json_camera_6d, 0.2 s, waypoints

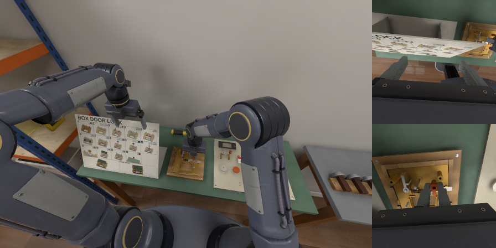R 41 172 749, 0 67 74, 99 11 -10, 15. L -234 3 586, 0 67 74, 99 11 -10, 110. Base. Camera 1589, 0 -67 -74
{"right": {"position": [0.041, 0.172, 0.749], "rotation": [0.144, -0.734, 0.664, 0.990, 0.107, -0.097], "gripper": 0.015}, "left": {"position": [-0.234, 0.003, 0.586], "rotation": [0.144, -0.733, 0.665, 0.990, 0.106, -0.097], "gripper": 0.110}, "base": [0.000, 0.000, 0.000]}

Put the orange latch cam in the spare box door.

{"right": {"position": [0.041, 0.176, 0.755], "rotation": [0.144, -0.733, 0.664, 0.990, 0.106, -0.097], "gripper": 0.008}, "left": {"position": [-0.233, 0.003, 0.586], "rotation": [0.144, -0.734, 0.664, 0.990, 0.107, -0.096], "gripper": 0.110}, "base": [0.000, 0.000, 0.001]}
